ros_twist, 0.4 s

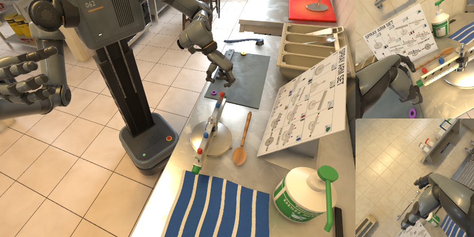R 546 -279 1349, 30 95 11, 93 -32 18, 96, tips 17 -13 122, 29 106 123, 6 107 125, -18 107 121. L 534 219 1002, 10 -18 -98, -87 -48 -1, 23, tips 17 -20 107, 27 -76 110, 6 -44 74, -13 -40 66. Base. Camera 955 -247 1529, -56 33 -76, 59 80 -9

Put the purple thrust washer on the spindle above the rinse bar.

right_twist: {linear: {x: 0.000, y: 0.000, z: 0.000}, angular: {x: 0.00, y: 0.00, z: 0.00}}
right_gripper: {position: 0.096}
right_thumb: {thumb_x: 0.000, thumb_y: 0.000, thumb_z: 0.000}
right_index: {index_x: 0.000, index_y: 0.000, index_z: 0.000}
right_middle: {middle_x: 0.000, middle_y: 0.000, middle_z: 0.000}
right_ring: {ring_x: 0.000, ring_y: 0.000, ring_z: 0.000}
left_twist: {linear: {x: -0.143, y: 0.103, z: -0.158}, angular: {x: -0.04, y: 0.01, z: 0.07}}
left_gripper: {position: 0.024}
left_thumb: {thumb_x: 0.001, thumb_y: 0.007, thumb_z: 0.003}
left_index: {index_x: -0.001, index_y: 0.001, index_z: -0.001}
left_middle: {middle_x: 0.000, middle_y: 0.000, middle_z: 0.002}
left_ring: {ring_x: 0.000, ring_y: 0.000, ring_z: 0.001}
cmd_vel: {linear: {x: 0.000, y: 0.000}, angular: {z: 0.000}}
